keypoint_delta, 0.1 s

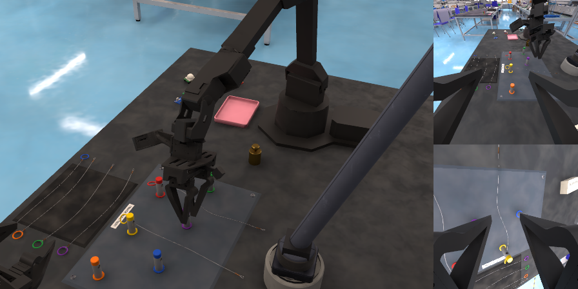R -50 598 573, -10 90 -42, -36 -43 -83, 40. L -261 498 425, 36 34 87, 91 6 -41, 66. Camera 677, 0 61 79, 100 0 0

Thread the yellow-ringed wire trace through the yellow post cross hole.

R499470515500500501501501501 L500500500500500500500500500
